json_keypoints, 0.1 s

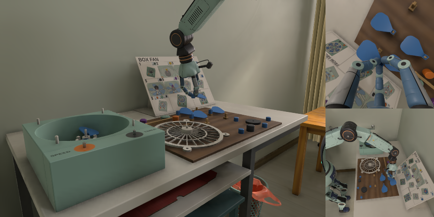R 634 -134 101, 1 -32 -95, -8 94 -32, 6, tips 0 -6 146, 11 6 146, -12 6 147. Base. Camera -43 606 255, 75 -62 -22, -64 -77 -2
{"arm": {"points": [633.0, -95.3, 214.9, 634.7, -146.2, 105.5, 632.6, -121.8, 97.2], "thumb": [0.0, -6.5, 145.7], "index": [11.3, 5.7, 145.9], "middle": [-12.2, 5.8, 146.6]}, "base": [0.0, 0.0, 0.000]}

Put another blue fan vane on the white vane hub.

{"arm": {"points": [618.2, -45.4, 227.8, 625.6, -86.2, 114.7, 620.0, -67.8, 109.5], "thumb": [0.0, -0.1, 142.4], "index": [-1.7, 1.7, 138.9], "middle": [2.8, -0.2, 138.6]}, "base": [0.0, 0.2, 0.000]}
